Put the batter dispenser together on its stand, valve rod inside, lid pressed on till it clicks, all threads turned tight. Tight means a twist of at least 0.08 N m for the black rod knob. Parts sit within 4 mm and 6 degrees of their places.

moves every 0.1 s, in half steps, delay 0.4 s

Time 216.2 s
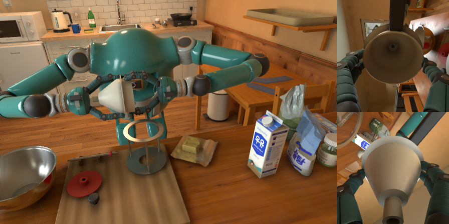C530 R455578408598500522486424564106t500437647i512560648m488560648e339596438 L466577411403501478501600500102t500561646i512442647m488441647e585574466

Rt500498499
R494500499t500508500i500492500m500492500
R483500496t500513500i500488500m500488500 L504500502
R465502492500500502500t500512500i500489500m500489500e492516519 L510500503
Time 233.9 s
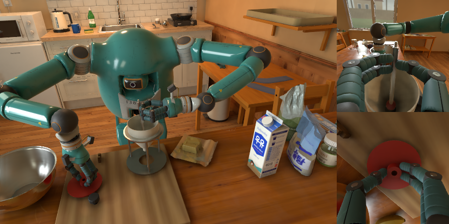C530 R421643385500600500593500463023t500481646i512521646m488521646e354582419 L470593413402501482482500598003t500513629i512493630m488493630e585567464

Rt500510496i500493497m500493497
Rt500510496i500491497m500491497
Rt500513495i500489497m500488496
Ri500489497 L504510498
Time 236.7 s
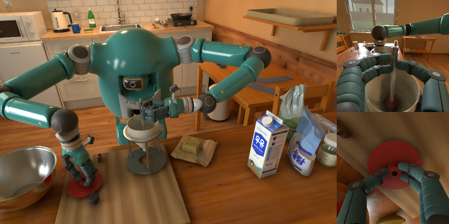C530 R421643385500600500593500463017t500484645i512517646m488520646e354582419 L472593413402498481481500598002t500513629i512493631m488493630e585567465

L500500502
hold
L502500502
L502504502
L500508502
L500510500
L500512500
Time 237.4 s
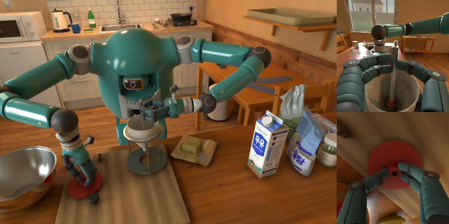C530 R421643385500600500593500463017t500484645i512517646m488520646e354582419 L472593413402499481481500598002t500513629i512493631m488493630e585567465

L500514500
L500516500
L500514500
L500510500
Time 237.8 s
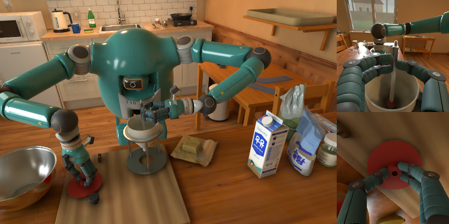C530 R421643385500600500593500463018t500484645i512517646m488520646e354582419 L472595413402498481481500598002t500513629i512493631m488493630e585568465

hold
hold
hold
R502488500 Lt500494496i500505497m500505497
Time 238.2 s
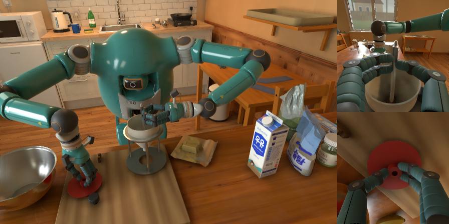C530 R421643385500600500593500463018t500484645i512517646m488520646e354582419 L472598413402498481481500598002t500513629i512493631m488493630e585570465

R502474502500496500500 Lt500499500i500501500m500501500
R507450505500492500500 L500500500t500502500i500499500m500499500
R513430509502488500500 Lt500503500i500497500m500497500
R522412512500484500500 L504498502t500504500i500496500m500496500
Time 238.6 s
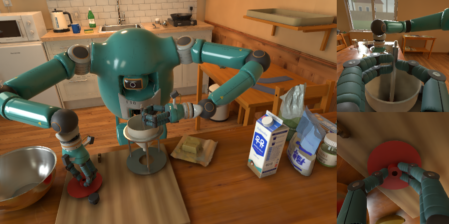C530 R421643385500600500593500463017t500484645i512517646m488520646e354582419 L472598413402498481481500598002t500513629i512493631m488493630e585570465

R528404517500482500500 L514498502t500507500i500490500m500490500
R537402522500482500500 L529494507t500513501i500484500m500484500
R545402525500480502500e541454473 L543490509t500509501m500487500
R552404528500480502500e543436475 L560488513
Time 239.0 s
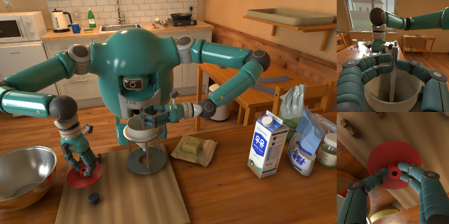C530 R423631386500600500595500469017t500484645i512517646m488520646e355578418 L472598413402498481481500598007t500515630i512491631m488491631e585570465

R556406532502482500500e544420481 L572484516t500501500
R558410533502482500500e546420484 L576484515500500498500t500500499
R560414533500480500500e557428485 L574484513
R563424535500482500500e557432489 L566486512
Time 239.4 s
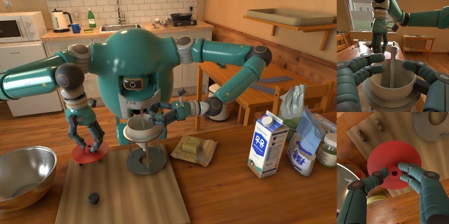C530 R432609391500600499599500484017t500484645i512517646m488520646e361569413 L480597415402498481481500598032t500526631i512477631m488477631e588567469

R565426537500482500500e558426497 L556486511e505486522
R565436537502484500500e561434501 L539492509e507490525
R565444537502484500500e564454498 L525496505
R565454537500484500500e564462500 L510496503
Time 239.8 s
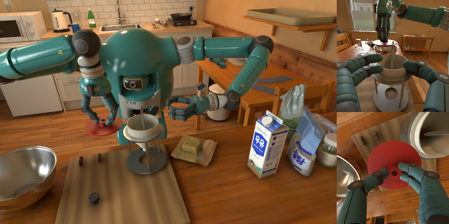C530 R445589398500600500600500498017t500484645i512517646m488520646e372552409 L496593418402499481481501598034t500527630i512475631m488475631e593560481

R567468536500484498500e561456507
R558492533500486498500e551470506
R546506527500490498500e542494499
R526516515500492500500e526508495
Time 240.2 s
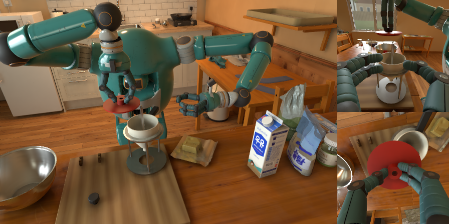C530 R459576406500600500599500511017t500484645i512517646m488520646e386538409 L504591419402499481481500598034t500527630i512475631m488475631e594557487

R513516507e512506497
R504510503
hold
hold
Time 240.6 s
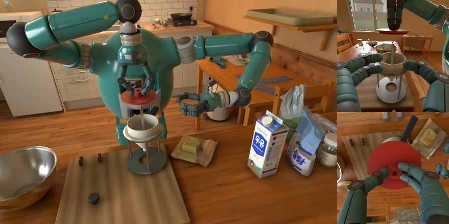C530 R471575413500600500598500520017t500484645i512517646m488520646e398533409 L504592420402499481481500598034t500527630i512475631m488475631e594557487

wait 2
R500504498
R498508498500500498500
R498516498
R498524498
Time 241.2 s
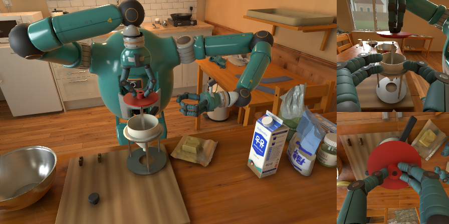C530 R472576414500600500598500521017t500484645i512517646m488520646e399533409 L504591419402499481481500598034t500527630i512475631m488475631e594556487

R498534498498500498500
R498542498
R498548500
R498552500
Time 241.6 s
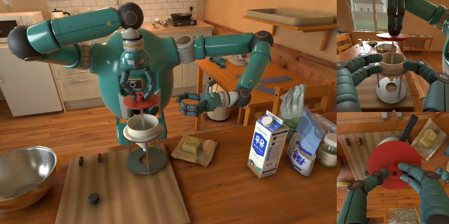C530 R472579413501600500598499521017t500484645i512517646m488520646e398535408 L504591419402499481481501598034t500527630i512475631m488475631e594556487

R500552500
R500548500e497520494
R500540500e498514496
R500532500e500512496
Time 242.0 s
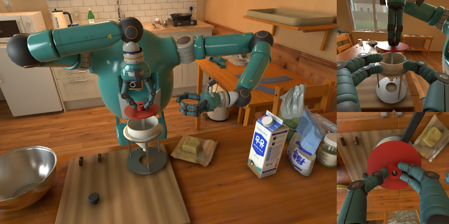C530 R471589413502600499598499521017t500484645i512517646m488520646e397539407 L504591419402499481481501598034t500527630i512475631m488475631e594556487

R500526500
R500524500
R500526500
R500526500
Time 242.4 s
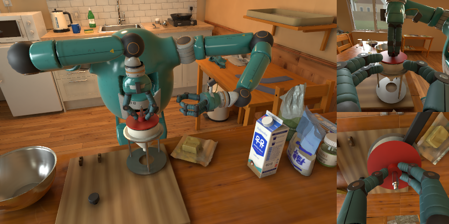C530 R471599413502600499598499521017t500484645i512517646m488520646e396544405 L504591419402499481481500598034t500527630i512475631m488475631e594557487

hold
R500522500
R500516500
R500510500
R500504500
R500502500
R500502500
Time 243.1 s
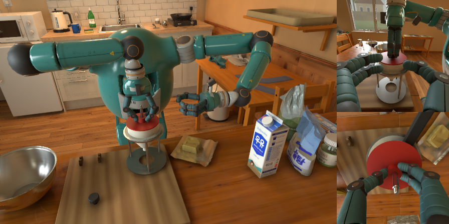C530 R471600413502600498598498521017t500484644i512517645m488519646e396545405 L504591420402499481481501598034t500527630i512475631m488475631e594557487

R500502500
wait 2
R500502500t500511496i500493498m500492498
R500500500t500500499i500499500m500499500
R500498500t500499500i500501500m500501500
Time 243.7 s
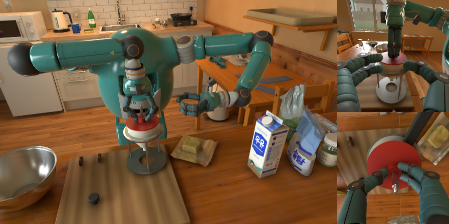C530 R471599413502600498598499521018t500484645i512518646m488520646e396545405 L504591419402499481481501598034t500527630i512475631m488475631e594556487

R500496500t500498500i500502500m500502500
R500486500500496500500t500497500i500503500m500503500
R500472500500494500500t500490500i500508500m500508500
R498450498500490500500t500482500i500517500m500516499
R495432495500484500500t500483501m500514500
R493416489500480502500t500489500i500511500
R488412485500478502500t500495500e498460514
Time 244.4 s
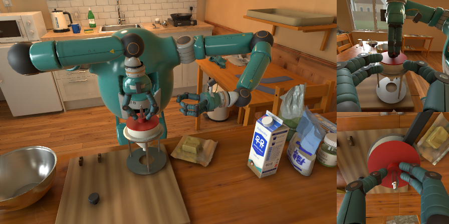C530 R471597413502600499597499523025t500480645i512521646m488523647e396544405 L504591419402499481481501598034t500527630i512475631m488475631e594556487

R481420474500478500500e490462515
R471436463500478500500e480470515
R462464452500478502500e471476513
R455494443500478502500
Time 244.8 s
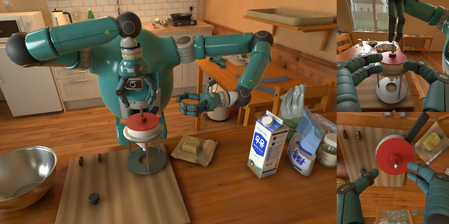C530 R470581411501600499594499535058t500462646i512536646m488537647e396539407 L504591419402499481481501598034t500527630i512475631m488475631e594556487

R455524441500478500500
R455548441500478500500
R457564443498478500500
R459572446498476500500
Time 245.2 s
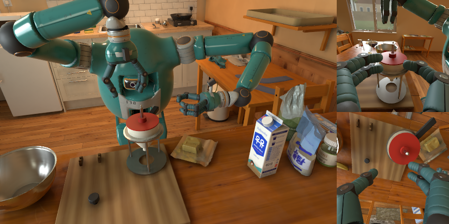C530 R463570402501600499586499551059t500461645i512538646m488538647e392532410 L504591420402499481481501598034t500527630i512475631m488475631e594557488

R460576452500476502500e466536498
R464578454500478500500
R466578456498478500500
R469580459498478500500
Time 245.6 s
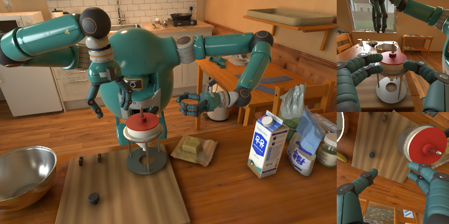C530 R453581390501600500576499565059t500461645i512538646m488538647e383539409 L504591419402499481481500598034t500527630i512475631m488475631e594557487

R469582461500478500500
R469586461500476500500
R471588463498476500500
R474588465498478500500
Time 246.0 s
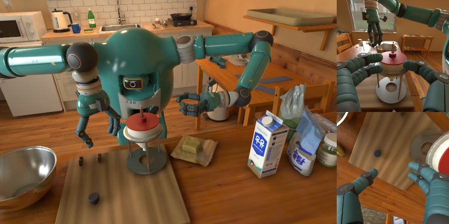C530 R445598380500600500564500577059t500461645i512538646m488538647e377548408 L504591419402499481481501598034t500527630i512475631m488475631e594556487

R479578472500480500500
R483564478500482500500
R490546487500488500500
R495528493498494500500
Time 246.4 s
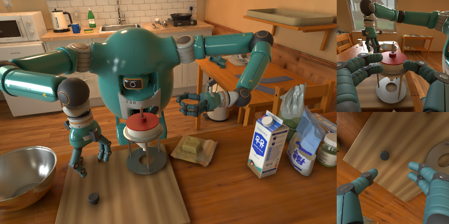C530 R438618371500600500549500587059t500461645i512538646m488538647e373558408 L504591419402499481481501598034t500527630i512475631m488475631e594556487

hold
hold
R500500500500500500500
hold
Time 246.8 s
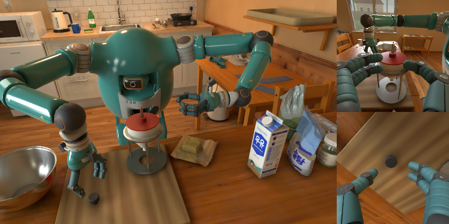C530 R435630367500600500538500592059t500461645i512538646m488538647e373565408 L504591419402499481481501598034t500527630i512475631m488475631e594556487

R500502500t500504500i500496501m500496500
R500506500t500505500m500495500
R498512498t500505500i500495500m500495500
R498524498t500505500i500495500m500495500
R498536498t500505500i500495500m500495500
R500540498t500505500i500495500m500495500
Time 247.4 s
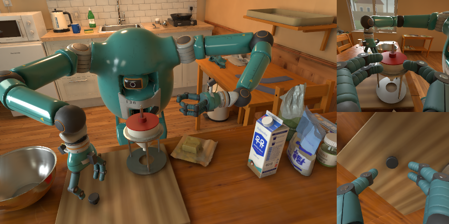C530 R435631367500600500538500593058t500462645i512537646m488537647e373566408 L504591419402499481481501598034t500527630i512475631m488475631e594556487

R500538500t500505500i500495500m500495500
R500526500t500505500i500495500m500494500
R500516500t500505500i500495500m500494500
Rt500505500i500495500m500494500
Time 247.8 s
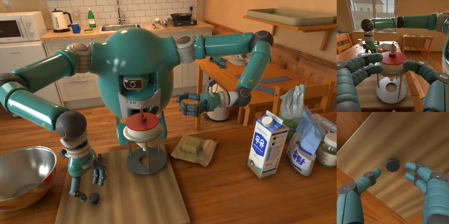C530 R434636367500600500538500593046t500468646i512531647m488531647e373569408 L504591419402499481481501598034t500527630i512475631m488475631e594556487

Rt500505500i500495500m500494500
Rt500505500i500495500m500494500
Rt500501500i500495500m500499500
Ri500495500
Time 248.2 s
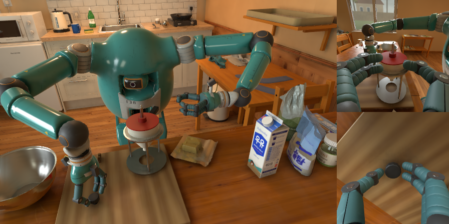C530 R434642367500600500538500593034t500474645i512525647m488525647e373572408 L504591419402499481481501598034t500527630i512475631m488475631e594556487

Rt500505498i500497499m500495498
Rt500513495i500493497m500489496
Rt500518494i500489496m500486496
hold
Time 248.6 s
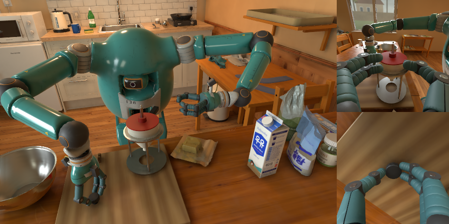C530 R434643367500600500538500593026t500478646i512520647m488521647e373572408 L504591419402499481481501598034t500527630i512475631m488475631e594556487

Rm500487496
Rt500515494i500489496
hold
hold
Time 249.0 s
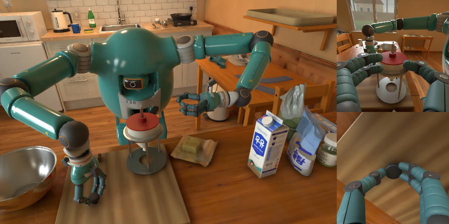C530 R434643367500600500538500593023t500479645i512519646m488520646e373572408 L504591419402499481481501598034t500527630i512475631m488475631e594556487

R502492502500496500500
R505480505500492500500
R512464515500488500500
R517450522500482500500e500470498
R524436531500476500500e504464498
R531430539500472500500e510464497
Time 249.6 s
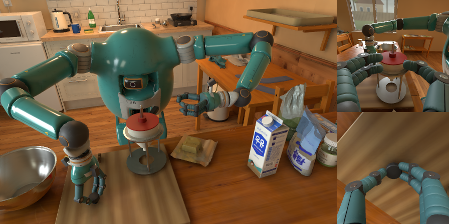C530 R434642367500600500537500593023t500480645i512519646m488520647e373572408 L504591419402499481481500598034t500527630i512475631m488475631e594556487

R533424542500470500500
R534428544502470502500
R538426546502468500500
R542422551500466500500
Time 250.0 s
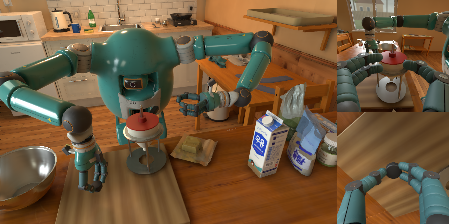C530 R438632371500600500524500597023t500480645i512519646m488520647e373566407 L504591419402499481481500598034t500527630i512475631m488475631e594557487

R543422553500466500500
R543422553500466500500
R543426553500466500500e536458498
R543428553502468500500
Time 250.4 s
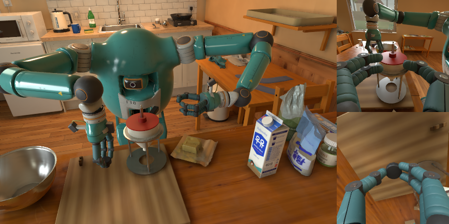C530 R446615381500600500500500600023t500480645i512519646m488520647e376559407 L504591419402499481481501598034t500527630i512475631m488475631e594557487

R542430551502470500500
R542434551500470500500
R542440551500470500500
R540446550500472500500e543460507
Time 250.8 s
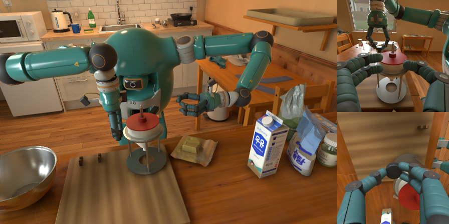C530 R456598393500600499474501597023t500480645i512519646m488520647e383550406 L504591419402499481481500598034t500527630i512475631m488475631e594557487

R534460544500476502500e532452512
R529472537502480500500e529464511
R521486524502486500500
R512496513
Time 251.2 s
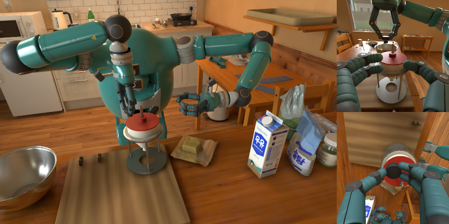C530 R465583404500600500453501588023t500480645i512519646m488520647e393543406 L504591419402499481481501598034t500527630i512475631m488475631e594557487

R505498505500498500500
hold
hold
R500506498
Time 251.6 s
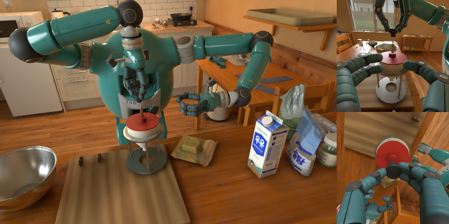C530 R472577412500600500440500580023t500480645i512519646m488520647e399536408 L504592420402499481481500598034t500527630i512475631m488475631e594557487

R500512496502500500500
R502518496502500502500
R502520498502500502500
R502518500
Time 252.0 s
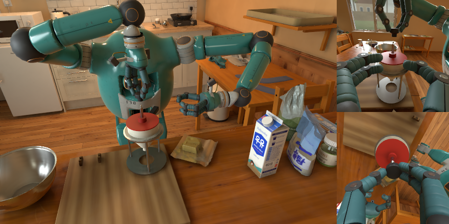C530 R472576413500600500439500579023t500480645i512519646m488520647e400536408 L504591419402499481481501598034t500527630i512475631m488475631e594557487

R500514500
R500510500
R500508498500504500500
R500508500500524500500i500488495m500486495
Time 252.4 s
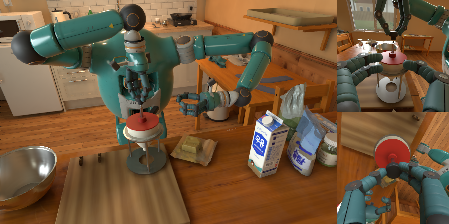C530 R472580412499600502439498579023t500480645i512519646m488520647e400538407 L504591419402499481481501598034t500527630i512475631m488475631e594557487

R500510500500548500500t500517494i500486495m500484495
R498510500500578502500t500519493i500485495m500483494e491486505
R498512498502604502500t500521492i500484495m500482494e491476509
R500512498502614500500
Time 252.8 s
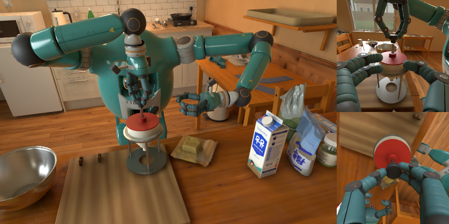C530 R472582412499600502440498580023t500480645i512519646m488520647e400539407 L504591419402499481481501598034t500527630i512475631m488475631e594557487

R500512500500616500500
R498512500500616502500e493480509
R500512500502616502500e493476511
R500512500502616500500e493478511
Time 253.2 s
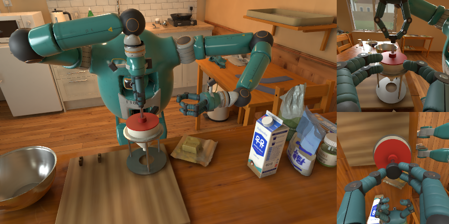C530 R472582412500600502491498600022t500480645i512519646m488520646e399535408 L504591420402499481481501598034t500527630i512475631m488475631e594557487

R500512498502618500500e495480511
R500512498502618500500e497480510
R500512498502616502500e499476512
R500512498500618502500e502474514
